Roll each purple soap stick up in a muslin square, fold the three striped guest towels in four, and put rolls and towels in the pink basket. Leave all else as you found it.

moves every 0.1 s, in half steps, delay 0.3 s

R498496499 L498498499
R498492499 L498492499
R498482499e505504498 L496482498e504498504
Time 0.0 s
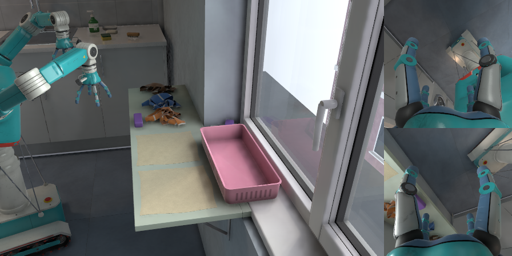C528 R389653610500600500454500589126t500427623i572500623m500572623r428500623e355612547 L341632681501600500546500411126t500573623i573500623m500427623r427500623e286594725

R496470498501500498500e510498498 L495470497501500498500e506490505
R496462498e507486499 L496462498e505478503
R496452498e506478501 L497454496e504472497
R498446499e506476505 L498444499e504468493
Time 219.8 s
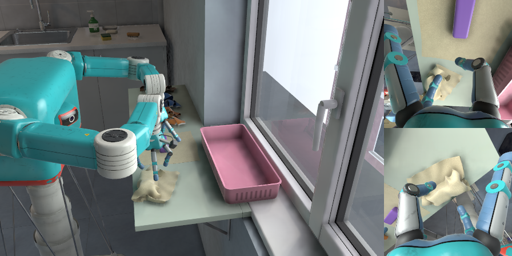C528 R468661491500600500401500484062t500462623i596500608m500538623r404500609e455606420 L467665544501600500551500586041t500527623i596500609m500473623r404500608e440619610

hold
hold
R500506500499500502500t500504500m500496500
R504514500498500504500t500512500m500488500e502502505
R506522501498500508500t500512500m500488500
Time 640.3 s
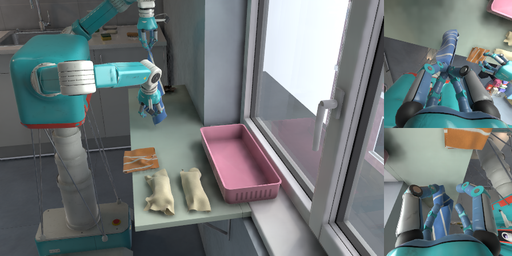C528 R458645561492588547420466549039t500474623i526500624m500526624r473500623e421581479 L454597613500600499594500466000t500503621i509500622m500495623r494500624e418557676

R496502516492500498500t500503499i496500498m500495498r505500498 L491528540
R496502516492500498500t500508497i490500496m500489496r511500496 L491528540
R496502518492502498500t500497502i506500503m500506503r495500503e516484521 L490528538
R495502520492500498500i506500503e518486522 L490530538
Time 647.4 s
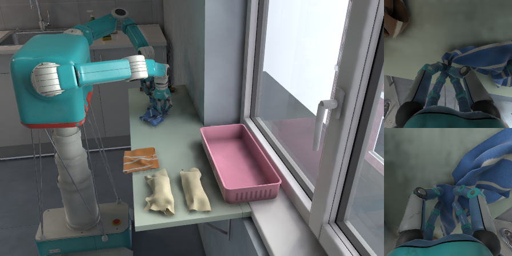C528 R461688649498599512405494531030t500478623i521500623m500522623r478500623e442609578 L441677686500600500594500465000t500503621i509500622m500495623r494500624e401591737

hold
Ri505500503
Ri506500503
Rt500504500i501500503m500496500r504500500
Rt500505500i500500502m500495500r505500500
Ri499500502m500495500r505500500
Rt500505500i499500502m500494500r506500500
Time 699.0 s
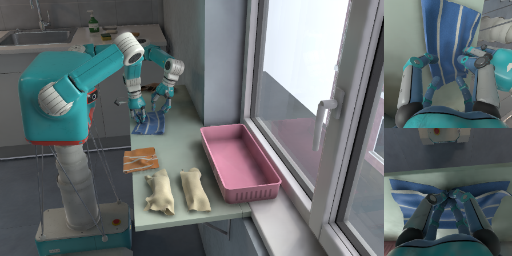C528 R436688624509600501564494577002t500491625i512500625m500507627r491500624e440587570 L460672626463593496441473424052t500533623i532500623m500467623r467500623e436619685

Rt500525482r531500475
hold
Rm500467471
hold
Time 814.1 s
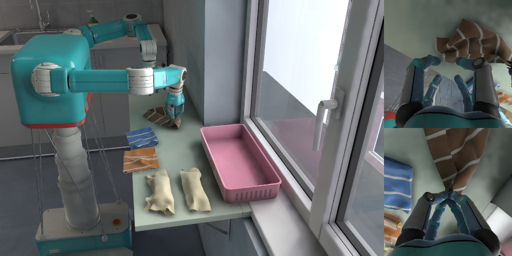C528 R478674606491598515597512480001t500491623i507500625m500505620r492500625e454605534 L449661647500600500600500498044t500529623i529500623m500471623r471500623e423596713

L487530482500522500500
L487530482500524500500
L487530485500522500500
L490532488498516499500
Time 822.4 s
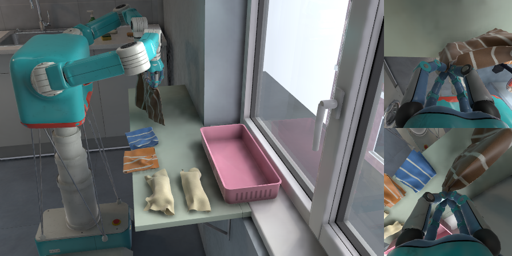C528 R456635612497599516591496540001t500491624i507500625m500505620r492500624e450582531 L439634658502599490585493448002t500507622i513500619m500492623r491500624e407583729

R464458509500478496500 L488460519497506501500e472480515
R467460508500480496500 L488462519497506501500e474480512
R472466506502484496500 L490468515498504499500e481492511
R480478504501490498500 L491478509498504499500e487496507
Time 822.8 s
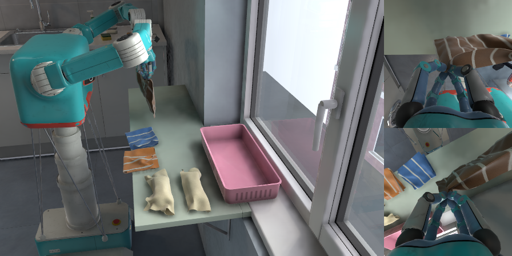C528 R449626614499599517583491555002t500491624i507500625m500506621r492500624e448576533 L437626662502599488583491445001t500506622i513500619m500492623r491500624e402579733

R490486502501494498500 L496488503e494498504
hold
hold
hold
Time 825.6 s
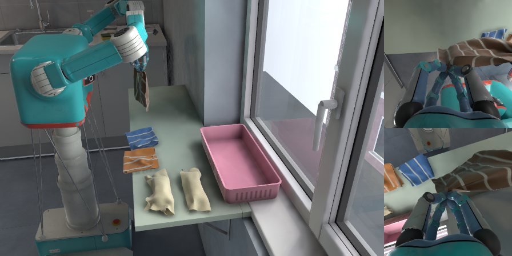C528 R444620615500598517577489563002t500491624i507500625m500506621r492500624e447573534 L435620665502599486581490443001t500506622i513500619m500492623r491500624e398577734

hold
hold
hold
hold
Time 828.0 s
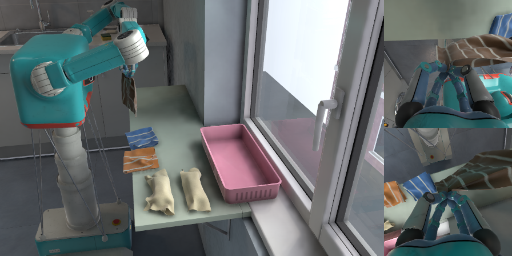C528 R428628617488598515578500563002t500491624i507500625m500506621r492500624e449577538 L419628667491598484582498443000t500505621i511500619m500492623r491500624e392580740

R468530497499498506500 L469532500499500506500
R472536497500500504500 L472534497500500504500
R477538497500500504500e504514504 L475536496500500504500
R481540497500500504500 L481538497
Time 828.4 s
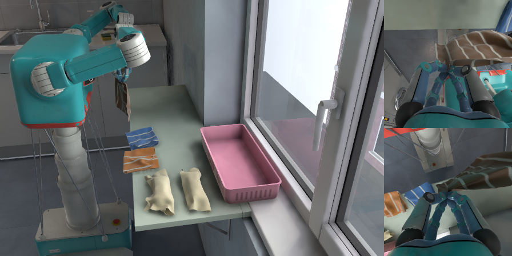C528 R421634617483598514577504563001t500491624i507500625m500506621r492500624e450580540 L412634667485597483582502443000t500505621i511500619m500492623r491500624e389582742

R486540497 L486540497499500502500
R495542497 L494542499499500502500
R501542498 L500542500
R510536503 L508538502e510516498
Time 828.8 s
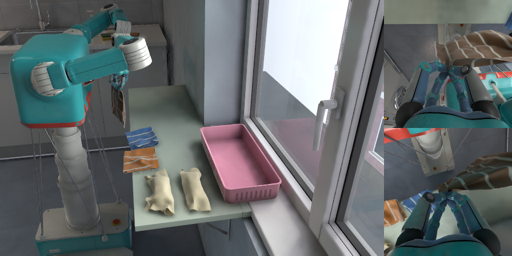C528 R416644617480597514577507563001t500491624i507500625m500506621r492500624e451585541 L407644667483597483582504443000t500505621i511500619m500492623r491500624e390587743

R519532503 L519532503501500498500
R529524505499500497500 L530524504
R537518507500500496500 L538518505500500496500
R541516507 L540516509
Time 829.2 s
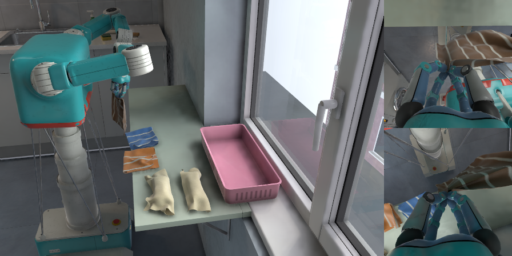C528 R418653617480597514577507563001t500491623i507500625m500506621r492500624e452590542 L410653667482597483582505443000t500505621i511500619m500492623r491500624e392591742

R542514505502500496500 L541514507500500496500
R542514505501500494500 L542514505
R541516507 L541514507500500496500
R542514510500500496500 L543516508501500494500
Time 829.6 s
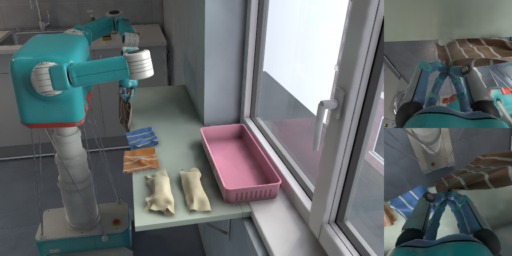C528 R426657618482597514578505563001t500491623i507500625m500506621r492500624e453593541 L417657668484597483582503443000t500505621i511500619m500492623r491500624e394594742

R543512508502500496500 L543514508
R541514507503498495500 L542514505501500494500
R541514507501500494500 L542514505501500494500
R541512507501500494500 L541512507501500494500
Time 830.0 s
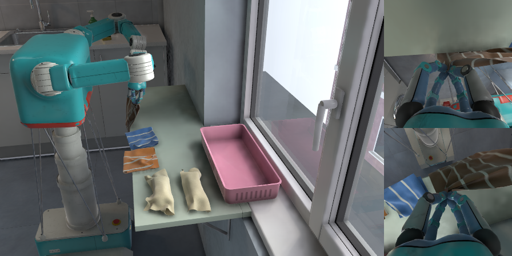C528 R437661620486598515578502563001t500491623i507500625m500506621r492500624e453596541 L429661670487598483582501443000t500505621i511500619m500492623r491500624e398597740

R543512508501500494500e501506507 L543512508501498494500e515504492
R543512508501500494500e500506509 L541512507501500494500
R543512508502500492500e500508509 L541512507502500492500
R541512507502500492500e500508509 L543514508502500492500
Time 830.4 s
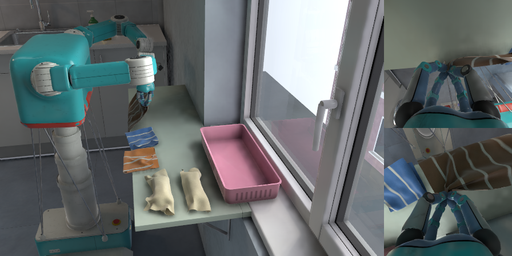C528 R446665622489598515578499563001t500491623i507500625m500506621r492500624e453598542 L437664672491598484582498443000t500505621i511500619m500492623r491500624e400599739

R541512507501500494500e500510509 L542514505501500494500
R541514507503500495500e500510509 L541512507501500494500
R543512508503500495500 L541512507501500494500
R541510507501500494500 L541512507502500492500
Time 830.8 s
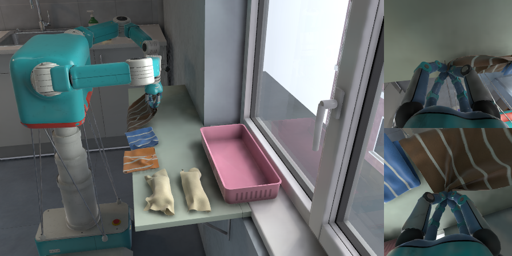C528 R457669624495599516578494563001t500491623i507500625m500506621r492500624e453601544 L448668674496599485582494443000t500505621i511500619m500492623r491500624e404602736

R539514506501498494500 L541514507501500494500
R533510505501500494500 L533508505500500496500
R521504504500500496500 L521504502500500496500
R508500502 L511500501
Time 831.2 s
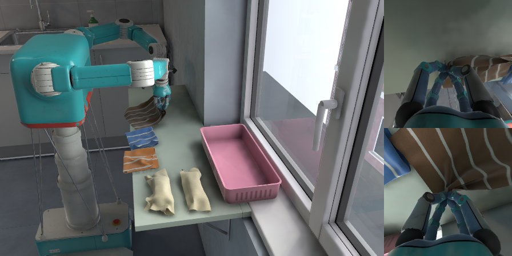C528 R467672625498599517577490563001t500491623i507500625m500506621r492500624e453603547 L458672675501599486582491443000t500505621i511500619m500492623r491500624e408604733

R502498501 L502498501
hold
hold
hold
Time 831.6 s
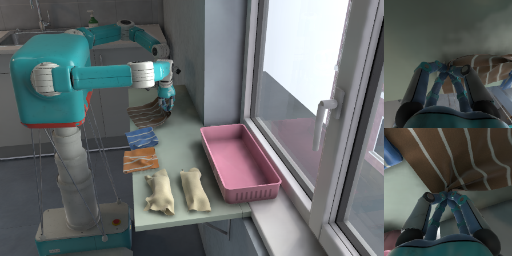C528 R470673626500599517577489563001t500491623i507500625m500506621r492500624e453604548 L461673676502599486581490443000t500505621i511500619m500492622r491500624e409605732

R500500504 L503500504
R503504508 L509504509
R505508512 L516508513
R508510515 L520510514
R507512517 L521512517
R507512517 L521512517
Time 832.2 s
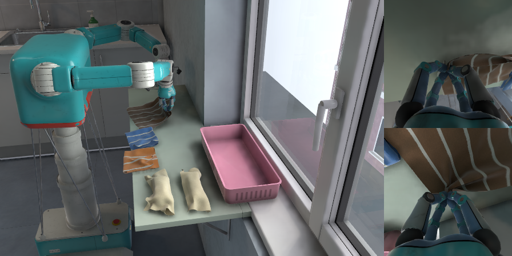C528 R470674627500599517577489563001t500491623i507500625m500506621r492500624e453605550 L463674677502599486581490443000t500505621i511500619m500492622r491500624e409606732

R508512515 L519512516
R509514513 L517514515
R507518513 L516518513
R506520510 L517520511
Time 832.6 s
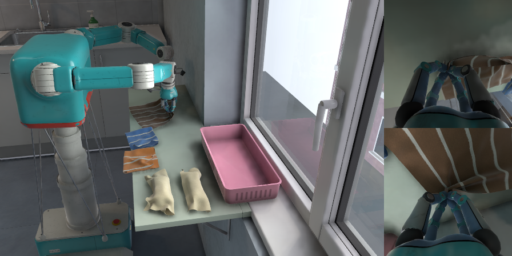C528 R473677631500599517577489563001t500491623i507500625m500506621r492500624e452608555 L468677681502599486581490443000t500505621i511500619m500492622r491500624e410608731

R507522508 L515522510
R508524506 L513522506501500498500
R504518504 L509516504
R503512504 L505510503
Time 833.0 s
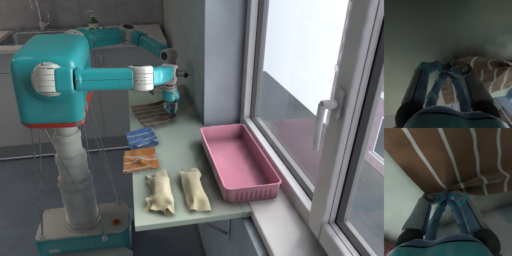C528 R475682633500599517577489563001t500491623i507500625m500506621r492500624e451612558 L472682684502599486581490443000t500505621i511500619m500492622r491500624e412611729

L502504501
hold
hold
Rt500527479i461500463m500471474r537500465 Lt500478483m500536469r538500466
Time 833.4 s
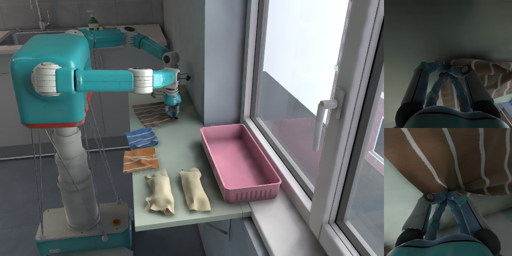C528 R476686634500599517577489563001t500491623i507500625m500506621r492500624e450615560 L474686685503599486581490443000t500505621i511500619m500492622r491500624e413613728

Rt500517487i472500477m500482485r526500478 L499496502t500488490i485500490m500525481r527500478
R501496498t500495497i500500493m500505498r499500494 L501494503t500509499i504500500m500499496r500500494
R501494498t500480500i522500498m500524502r479500499 Lt500524502i519500504m500479501r480500499
R503494499t500477500i526500498m500528503r475500499 L499494502t500524502i522500505m500475501r476500499
R503494499t500479501i528500500m500525504r474500501 L499494502t500523502m500475502r476500501
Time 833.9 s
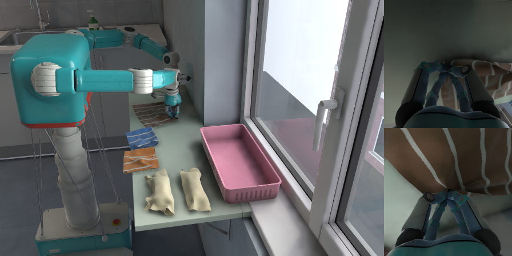C528 R476686634500599517577489563003t500490622i507500624m500506620r492500623e450614560 L474686685503599486581490443002t500506621i512500619m500491622r490500624e413613728

R501494498t500491501i514500501m500512502r487500501 L502494501t500509501i509500502m500488501r488500501
R501494498t500498501i505500501m500503501r496500501 L502494501t500503500m500496500r496500500
R501494498t500501500i499500501m500498500r501500500 L500494500t500499500
R501494498t500508498i489500498m500488497r512500498 L499494502m500501500r501500500
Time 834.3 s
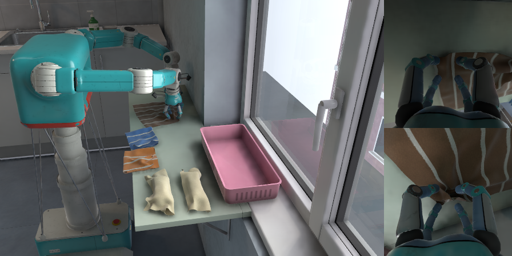C528 R477685634500599517577489563052t500467623i533500622m500532623r468500622e450614560 L474685685503599486581490443052t500533623i532500623m500468623r468500623e413613728

R501494498t500514496i481500494m500480493r519500494 L501494503
R501494498t500510497i485500495m500485495r515500495 L501494503
R503494499t500495501i507500502m500508502r493500502 L500494500
Ri513500504 L499494502
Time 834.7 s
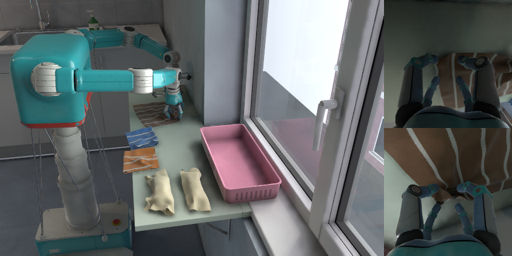C528 R477685634500599517577489563037t500473622i525500621m500523621r476500621e450614559 L475684686503599486581490443051t500532623i532500624m500468623r468500623e413613728

R500496500
L500496500
Rr497500500 L500496500
hold
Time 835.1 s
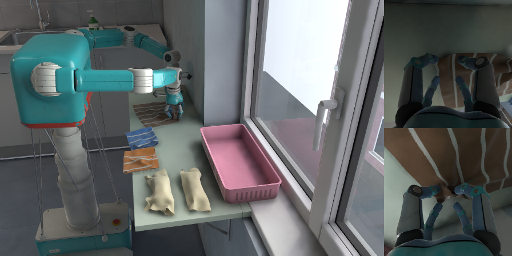C528 R478684633500599517577489563046t500469623i530500623m500529623r471500623e450614560 L475684686503599486581490443051t500532623i532500624m500468623r468500623e413612728

hold
R498482499 L498484499
R496468498 L496470498
R495454497e504468491 L496456496
R493446496 L494450495
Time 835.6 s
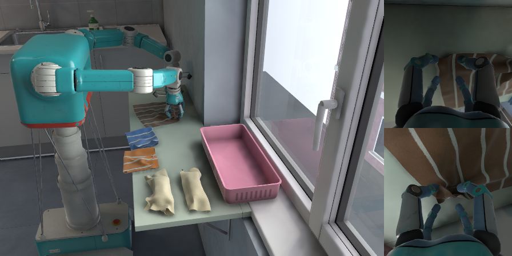C528 R478684633500599517577489563049t500468623i532500623m500531623r468500623e450613559 L475684686502599486581490443051t500532623i532500624m500468623r468500623e413612728

R490442493500494500500 L491446491502500501500
R485446490498486499500 L488446487
R481450484497478496500 L485446481504500502500
R477452484498474495500 L481446479
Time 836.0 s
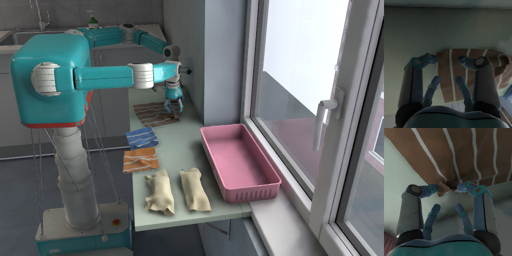C528 R477674633500599517576489564049t500468623i532500623m500531623r468500623e451606557 L474674685503599486581490443051t500532623i532500624m500468623r468500623e412607729

R478452482497472496500 L480448477504500500500
R478452482497472496500 L480448477506500501500
R476454481497474496500e502468479 L480448477
R478456482497474496500e498466481 L479450479504500502500
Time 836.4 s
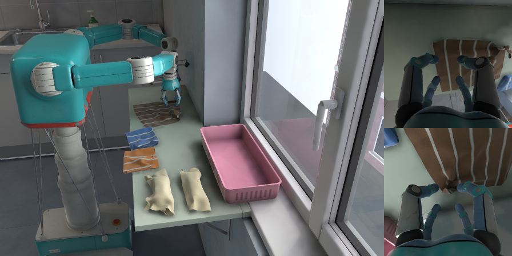C528 R473663629501599516564487576049t500468623i532500623m500531623r468500623e452600552 L471663681502599488581492443051t500532623i532500624m500468623r468500623e412601729

R482464487499478497500 L484460483504500502500
R487474491498486499500 L488472487
R491486496498494499500 L495484493502500501500
R496494500500498500500
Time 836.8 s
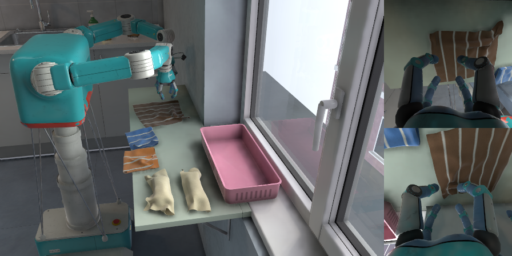C528 R469655626500599514549487586049t500468623i532500623m500531623r468500623e452594548 L468653677501600492582494442051t500532623i532500624m500468623r468500623e412596728

hold
hold
R494502504t500503500i496500500m500496500r504500500 L499502497501508498500t500496500i495500499m500504500r504500500
R487504509498500499500t500504500i495500500m500495500 L502504496501516498500t500495500i494500499
